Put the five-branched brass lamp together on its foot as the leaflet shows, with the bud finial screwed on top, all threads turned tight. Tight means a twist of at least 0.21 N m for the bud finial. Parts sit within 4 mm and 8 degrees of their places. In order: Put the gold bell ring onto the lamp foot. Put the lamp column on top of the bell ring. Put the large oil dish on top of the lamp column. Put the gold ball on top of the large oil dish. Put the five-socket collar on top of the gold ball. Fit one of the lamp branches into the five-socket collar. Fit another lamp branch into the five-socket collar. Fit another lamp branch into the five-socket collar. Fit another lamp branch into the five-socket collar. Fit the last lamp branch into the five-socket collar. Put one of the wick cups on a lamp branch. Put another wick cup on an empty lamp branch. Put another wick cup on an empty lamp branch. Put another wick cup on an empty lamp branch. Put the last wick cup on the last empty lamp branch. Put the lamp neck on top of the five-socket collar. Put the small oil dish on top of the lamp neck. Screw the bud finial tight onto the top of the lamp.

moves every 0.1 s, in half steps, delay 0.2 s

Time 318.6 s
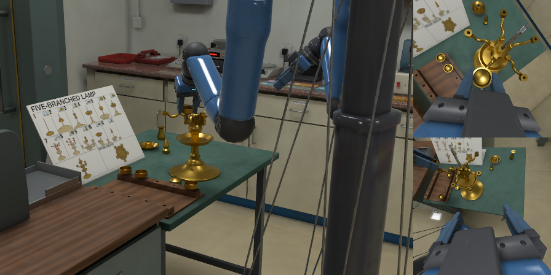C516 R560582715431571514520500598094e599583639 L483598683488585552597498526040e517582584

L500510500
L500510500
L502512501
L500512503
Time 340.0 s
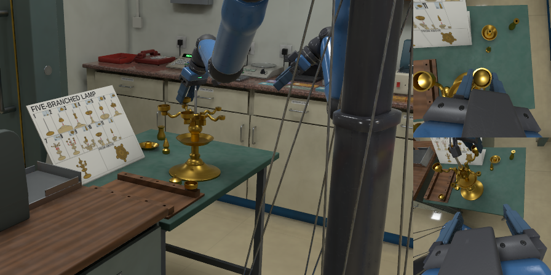C516 R560582715431571514520500598094e599583639 L479601734466589531570502571040e512554636

hold
L500500500500500500518
hold
hold
hold
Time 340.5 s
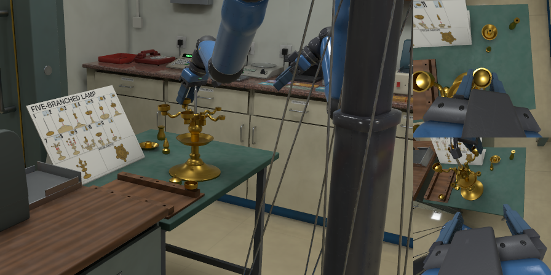C516 R560582715431571514520500598094e599583639 L480602733466589531570502571040e512554636

hold
hold
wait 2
L503492497
L506484492
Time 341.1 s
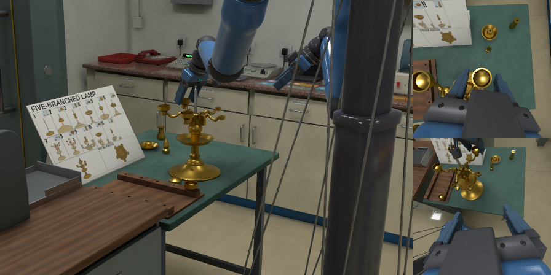C516 R560582715431571514520500598094e599583639 L480602734466589531570502571058e512554636

L512472489
L516458485
L521438476
L527428465500502500500
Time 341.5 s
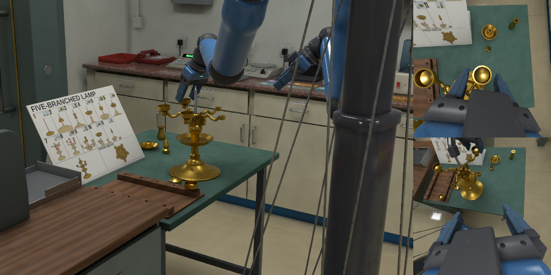C516 R560582715431571514520500598094e599583639 L481597732466589531570502571058e513556634

L529424451500504500500
L527426437500504500500
L523440423500506500500
L520458412500506500500
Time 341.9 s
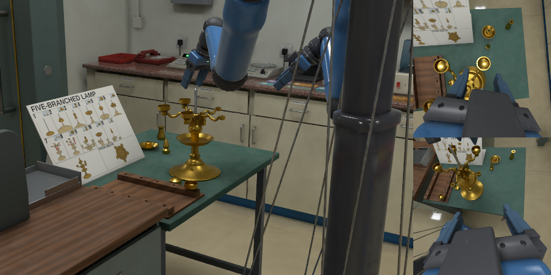C516 R560582715431571514520500598094e599583639 L487581723467588533572501569058e516561629

L515480402500506500500
L512498400500506500500
L507520399500508500500
L505536402499508502500
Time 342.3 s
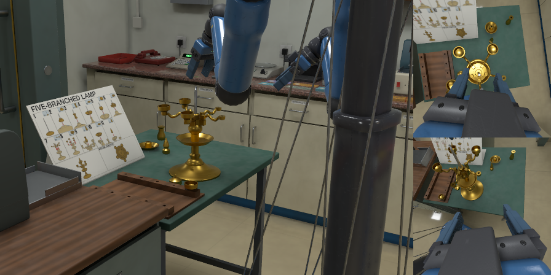C516 R560582715431571514520500598094e599583639 L492574703468588535575501566058e517571616

L504548406499506502500
L501558412500506500500
L500568416500506500500
L501572422502506501500
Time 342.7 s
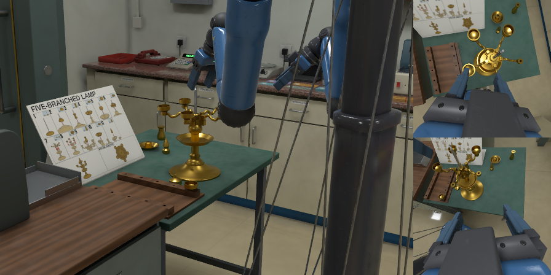C516 R560582715431571514520500598094e599583639 L493582682470588538579501561058e519580594

L500576426502506501500
L499578431500506500500
L498582435500506500500
L499584439501506498500
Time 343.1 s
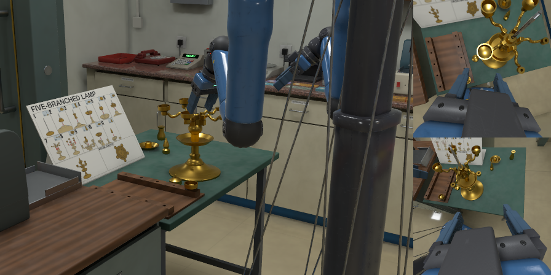C516 R560582715431571514520500598094e599583639 L493598665471587540582501557058e522583569

L498588443500506500500
L498590446502506501500
L498588453
L497580461500504500500
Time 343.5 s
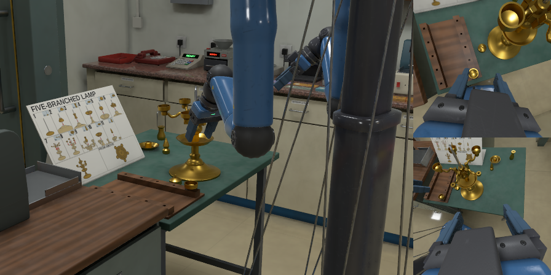C516 R560582715431571514520500598094e599583639 L492617653474587541585500553058e527581550

L496564473500504500500
L497546485
L498528493500502500500
L498514499
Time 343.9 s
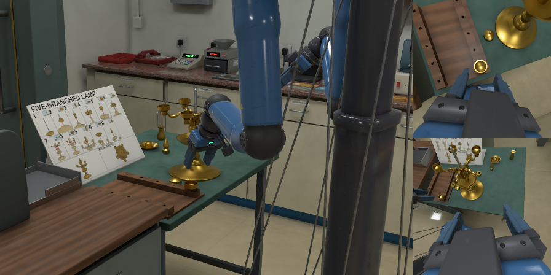C516 R560582715431571514520500598094e599583639 L492633645475587543586500551058e530579543

L498506499
hold
hold
hold
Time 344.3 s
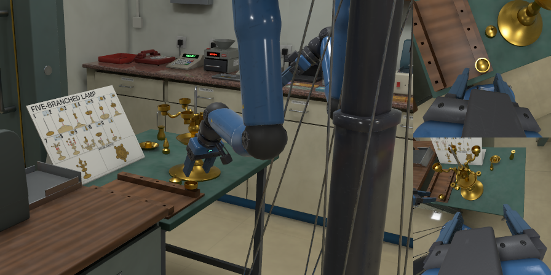C516 R560582715431571514520500598094e599583639 L491637644475587543586500550058e531579543

hold
L499504504
L499510507
L495518512502500501500
L493528515
L489536519
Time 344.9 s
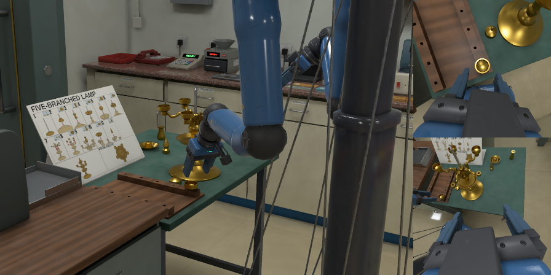C516 R560582715431571514520500598094e599583639 L491638646475587543586500550058e530579545

L488538521
L489536519
L491532516
L494522510
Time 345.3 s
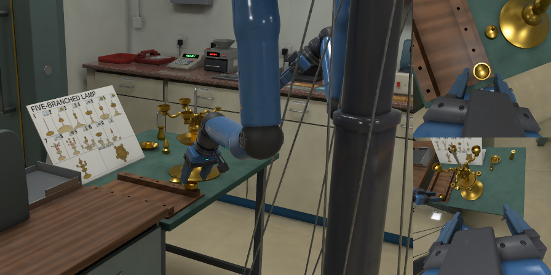C516 R560582715431571514520500598094e599583639 L489646650474586543586500550058e529581550

L498512506
L499506502
hold
hold
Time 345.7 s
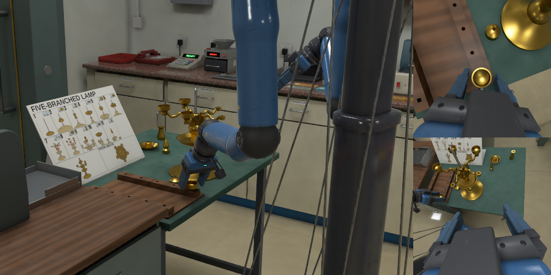C516 R560582715431571514520500598094e599583639 L488651652474586543586500551058e528582553

hold
L500500500500502500460
L500500500500502500460
L500500500500500500460
hold
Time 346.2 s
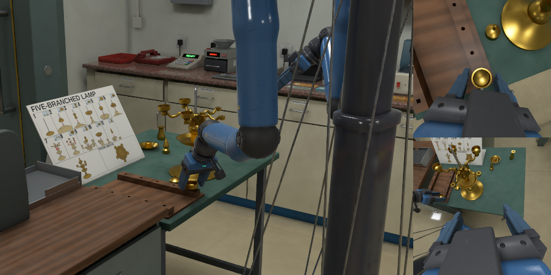C516 R560582715431571514520500598094e599583639 L487651652475586544587500550058e528582553

L502498501500500500460
L502500501501500498490
L500496500501500498490
L501490498500500500490
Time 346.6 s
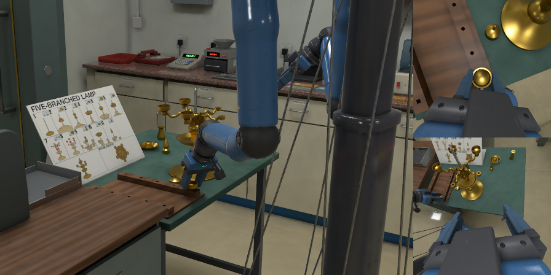C516 R560582715431571514520500598094e599583639 L488651652475586543587500550040e528582553

L501476498
L501462498
L502444501500502500500
L505422507
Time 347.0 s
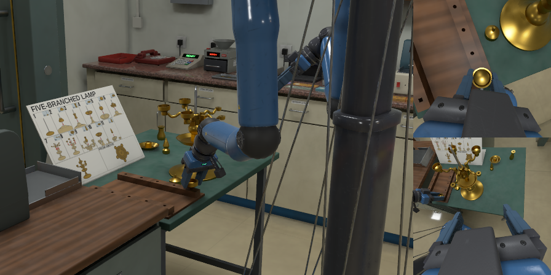C516 R560582715431571514520500598094e599583639 L488647652475586544587500550040e528581552

L508408515500504500500
L512404523500506500500
L517406533498506499500
L522408539498506499500
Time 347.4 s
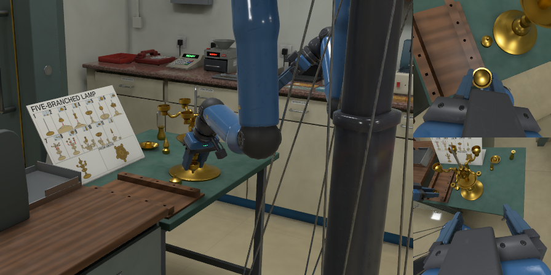C516 R560582715431571514520500598094e599583639 L489629654476586544588500548040e528581552

L525410548500508500500
L532416556500508500500
L536424562500510500500
L538430569500510500500
